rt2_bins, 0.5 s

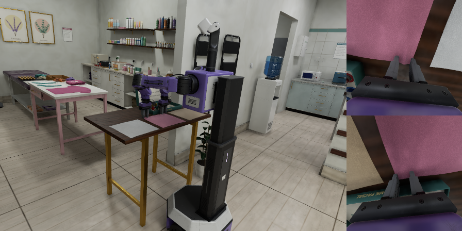R 539 -80 13, 0 0 -100, 3 100 0, 30. L 547 126 13, 0 0 -100, 3 100 0, 30. Base. Camera -735 1213 579, 63 -71 -31, -73 -68 7

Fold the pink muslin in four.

0 128 134 128 128 128 128 216 128 122 128 128 128 128 216 128 128 128
